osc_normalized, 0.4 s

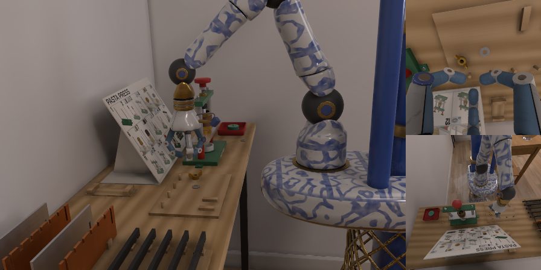R 442 58 883, 1 0 -100, 64 77 0, 25, tips 0 -22 131, 17 10 130, -17 10 130. Base. Camera 207 1108 1273, 17 -94 -29, -99 -16 -5

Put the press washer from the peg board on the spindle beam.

[-0.137, 0.179, -0.176, 0.006, -0.007, -0.176, 0.58, 0.000, -0.021, 0.020, 0.041, 0.023, 0.028, -0.041, 0.022, 0.028, 0.000, 0.000, 0.000]
